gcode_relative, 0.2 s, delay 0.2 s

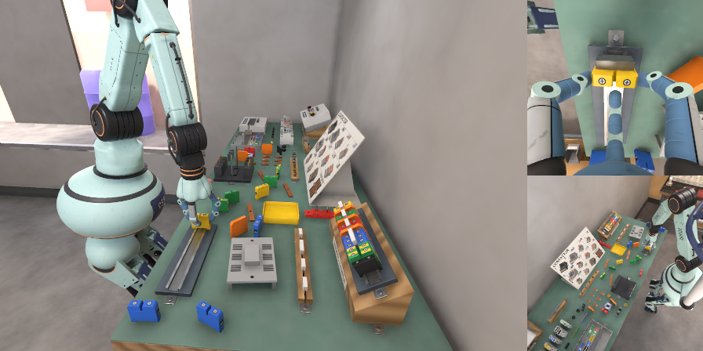R 240 -227 881, 0 5 -100, 81 -59 -3, 40, tips 0 -39 147, 31 19 147, -7 4 147. Base. Camera 369 -856 1328, 8 90 -44, 100 -8 1

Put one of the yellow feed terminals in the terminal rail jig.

G91 G1 X-0.4 Y-0.3 Z0.0 A-0.1 B-0.2 C0.0 S25.7
M100 (thumb) 0.0 -6.2 0.0
M100 (index) 9.4 8.7 2.4
